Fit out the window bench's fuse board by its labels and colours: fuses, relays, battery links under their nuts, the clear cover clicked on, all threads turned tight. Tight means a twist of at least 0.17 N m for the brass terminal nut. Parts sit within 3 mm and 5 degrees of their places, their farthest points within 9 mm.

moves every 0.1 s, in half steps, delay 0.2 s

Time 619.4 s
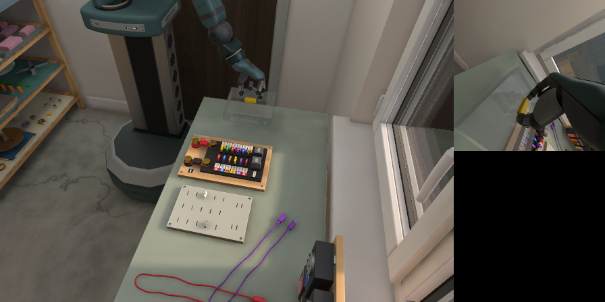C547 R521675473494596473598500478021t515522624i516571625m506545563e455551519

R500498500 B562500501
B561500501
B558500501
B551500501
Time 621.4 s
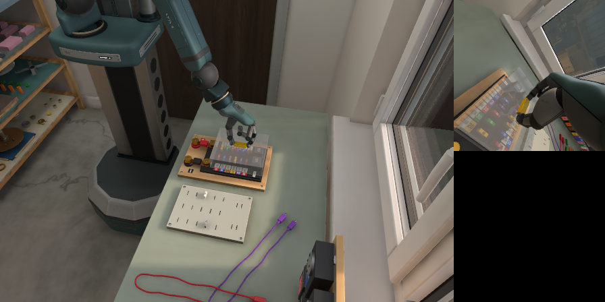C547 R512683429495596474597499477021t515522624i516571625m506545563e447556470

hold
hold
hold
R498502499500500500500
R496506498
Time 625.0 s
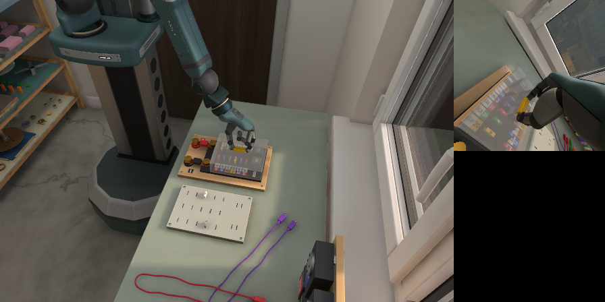C547 R512688429494596474597500478020t515523624i516571625m506545563e449560469

Rt500501500i500499500
Rt500498500i500502500
Rt500497500i500504500
Rt500490499i500511500m500499503
Rt500489499i500511500m500500506
Rt500492500i500505500m500500506
Rt500498500m500500506
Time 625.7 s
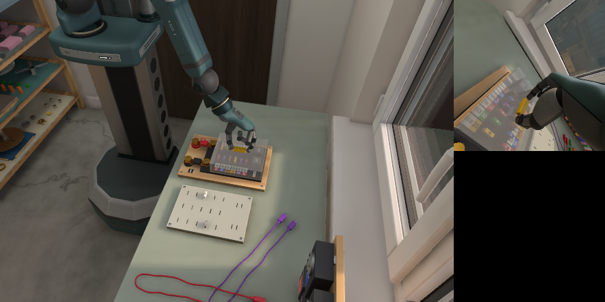C547 R512687429494596474597500478027t515518624i516576625m506544563e449559469

Rt500502501m500500505
Rm500499504
R498496499m500500503
R498488499
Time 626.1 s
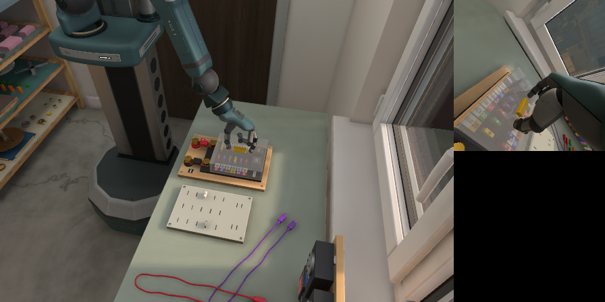C547 R512687429494596474597500478037t515511624i516581625m506544571e449559469

R500472500m500500501
R500452500
R499434502
R497418501
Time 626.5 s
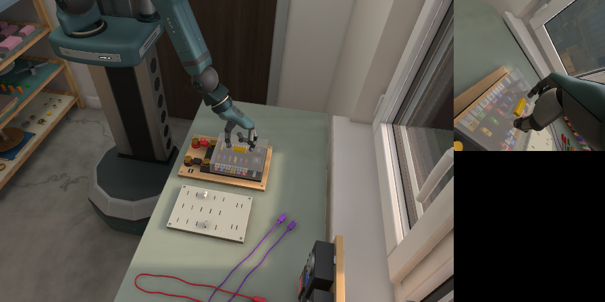C547 R512684429494596474597500478035t515512625i516581625m506544574e447557469

R498424499
R500446500
R500470500
hold
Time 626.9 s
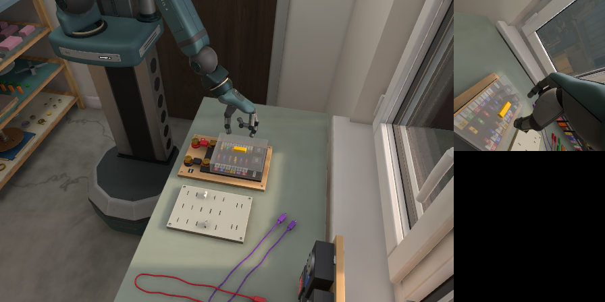C547 R512669429494596474597500478035t515512625i516581625m506544574e441547473

hold
hold
hold
hold
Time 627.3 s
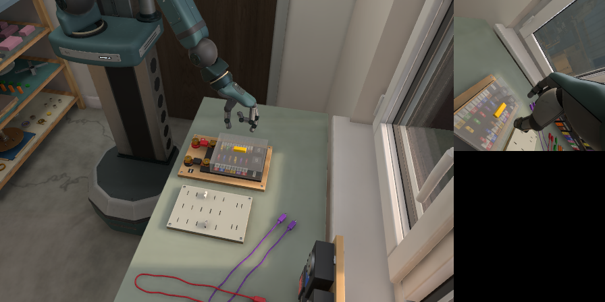C547 R512665429494596474597500478035t515512625i516581625m506544574e439544475

hold
hold
hold
hold
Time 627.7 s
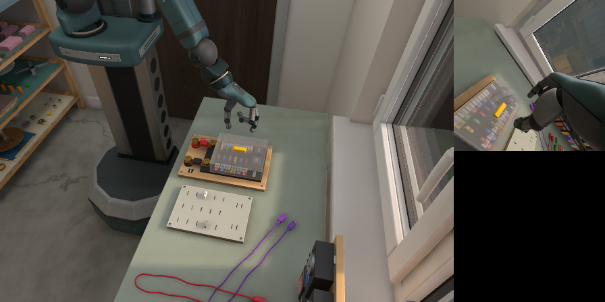C547 R512665429494596474597500478035t515512625i516581625m506544574e439544475

hold
hold
hold
hold
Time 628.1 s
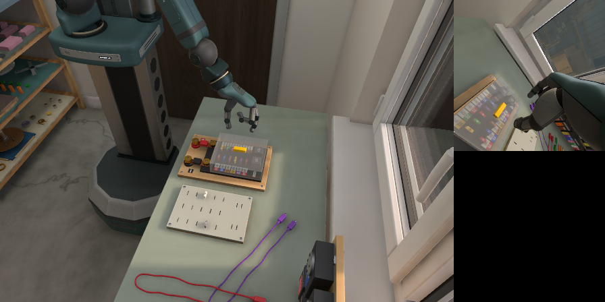C547 R512665429494596474597500478035t515512625i516581625m506544574e439544474

done
